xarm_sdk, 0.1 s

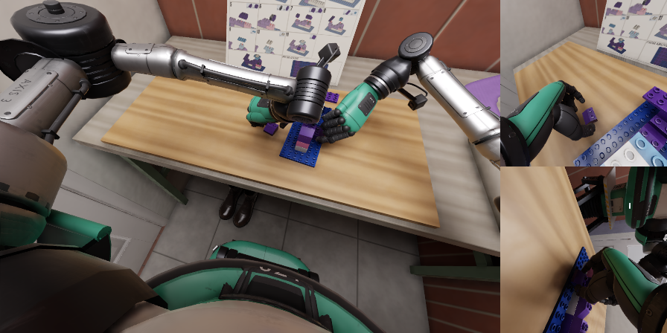R 485 -74 44, 9 59 -80, -99 15 1, 15, tips 14 27 124, 15 67 125, 7 45 62, -10 43 56, -22 42 51. L 485 64 63, 32 -13 -94, -39 -92 0, 31, tips 15 -15 124, 15 -79 125, 6 -43 74, -10 -40 66, -22 -39 60. Base. Camera 140 19 421, 46 16 -87, 25 -97 -4
right.set_servo_cartesian([484.9, -74.1, 44.4, 179.6, 36.9, -99.0])
right.set_gripper_position(130)
right.move_thumb(14.1, 26.5, 123.8)
right.move_index(14.7, 67.1, 125.1)
right.move_middle(6.6, 45.3, 62.3)
right.move_ring(-10.2, 42.8, 55.6)
right.move_little(-22.2, 42.2, 51.1)
left.set_servo_cartesian([485.2, 64.0, 63.4, -179.7, -20.0, -22.9])
left.set_gripper_position(278)
left.move_thumb(15.1, -14.7, 124.2)
left.move_index(15.4, -79.0, 125.1)
left.move_middle(6.4, -43.1, 74.0)
left.move_ring(-10.0, -40.2, 66.2)
left.move_little(-21.6, -39.0, 59.9)
base.move(0.0, 0.0, 0.0)

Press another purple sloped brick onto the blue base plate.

right.set_servo_cartesian([485.3, -73.4, 47.2, 179.5, 35.7, -99.1])
right.set_gripper_position(2)
right.move_thumb(17.1, 48.1, 117.9)
right.move_index(18.2, 46.2, 118.6)
right.move_middle(6.6, 45.4, 62.2)
right.move_ring(-10.5, 42.2, 56.1)
right.move_little(-21.6, 41.8, 51.1)
left.set_servo_cartesian([485.8, 64.2, 63.1, -179.8, -20.0, -22.9])
left.set_gripper_position(282)
left.move_thumb(15.2, -14.3, 124.2)
left.move_index(15.4, -79.2, 125.1)
left.move_middle(5.7, -43.1, 73.9)
left.move_little(-20.8, -39.1, 59.7)
